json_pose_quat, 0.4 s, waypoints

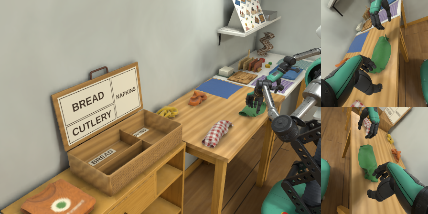R 378 -184 883, 1 1 -100, 56 83 1, 45, tips 15 16 124, 21 77 125, 4 77 125, -13 77 122, -28 79 109. L 375 89 881, 0 0 -100, -61 80 0, 52, tips 15 -14 124, 21 -80 125, 4 -80 125, -12 -81 122, -28 -83 109. Base. Camera -127 1666 1712, 53 -71 -46, -80 -60 0
{"right": {"position": [0.378, -0.184, 0.883], "rotation": [0.003, 0.296, 0.955, 0.007], "gripper": 0.045, "thumb": [0.015, 0.016, 0.124], "index": [0.021, 0.077, 0.125], "middle": [0.004, 0.077, 0.125], "ring": [-0.013, 0.077, 0.122], "little": [-0.028, 0.079, 0.109]}, "left": {"position": [0.375, 0.089, 0.881], "rotation": [0.001, 0.320, -0.948, -0.001], "gripper": 0.052, "thumb": [0.015, -0.014, 0.124], "index": [0.021, -0.080, 0.125], "middle": [0.004, -0.080, 0.125], "ring": [-0.012, -0.081, 0.122], "little": [-0.028, -0.083, 0.109]}, "base": [0.000, 0.000, 0.000]}

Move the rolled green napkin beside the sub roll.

{"right": {"position": [0.388, -0.237, 0.892], "rotation": [0.004, 0.321, 0.947, 0.007], "gripper": 0.046, "middle": [0.004, 0.077, 0.126], "ring": [-0.013, 0.076, 0.122], "little": [-0.027, 0.079, 0.109]}, "left": {"position": [0.419, 0.004, 0.879], "rotation": [-0.007, 0.537, -0.844, 0.004], "gripper": 0.075, "thumb": [0.015, -0.002, 0.124], "index": [0.021, -0.092, 0.125], "middle": [0.004, -0.091, 0.125], "ring": [-0.012, -0.092, 0.122], "little": [-0.027, -0.093, 0.108]}}
